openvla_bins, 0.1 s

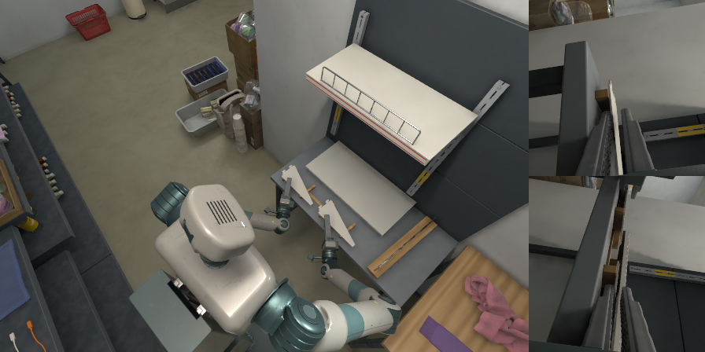R 307 207 1402, 5 -86 51, -5 -52 -85, 11. L 132 27 1518, 19 -84 50, -4 -52 -85, 14. Base. Camera 1343, -4 -52 -86

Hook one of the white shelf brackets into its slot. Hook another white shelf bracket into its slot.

128 128 128 128 128 128 6 128 128 128 128 128 128 11 128 128 128
